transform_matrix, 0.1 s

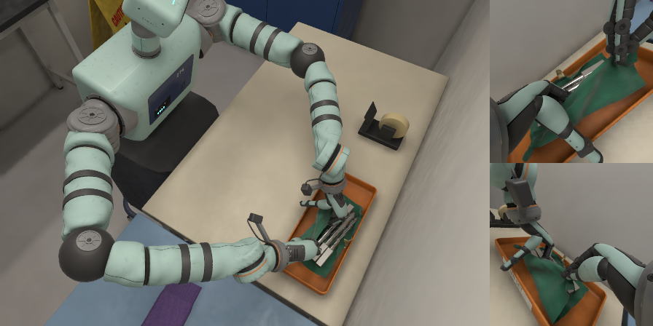R 632 -148 78, 1 54 -84, 90 36 24, 0, tips 9 41 104, 17 37 103, 1 43 108. L 633 -53 22, -29 -23 -93, -96 7 28, 46, tips 15 26 96, 16 -32 94, 4 -33 93. Base. Camera 654 -457 883, -28 44 -85, 85 52 -1
right matrix: -0.430 0.903 0.011 0.632 0.760 0.356 0.543 -0.148 0.487 0.242 -0.840 0.078; gripper: 0.000; thumb: 0.009 0.041 0.104; index: 0.017 0.037 0.103; middle: 0.001 0.043 0.108
left matrix: -0.003 -0.958 -0.288 0.633 -0.971 0.072 -0.228 -0.053 0.239 0.279 -0.930 0.022; gripper: 0.046; thumb: 0.015 0.026 0.096; index: 0.016 -0.032 0.094; middle: 0.004 -0.033 0.093
base: 0.000 0.000 0.000

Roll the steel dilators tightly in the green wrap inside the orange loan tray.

right matrix: -0.430 0.903 0.010 0.632 0.760 0.356 0.543 -0.148 0.487 0.241 -0.840 0.078; thumb: 0.014 0.056 0.098; index: 0.016 0.028 0.099; middle: 0.004 0.032 0.102
left matrix: -0.004 -0.956 -0.295 0.633 -0.966 0.079 -0.244 -0.045 0.257 0.284 -0.924 0.021; middle: 0.004 -0.034 0.094
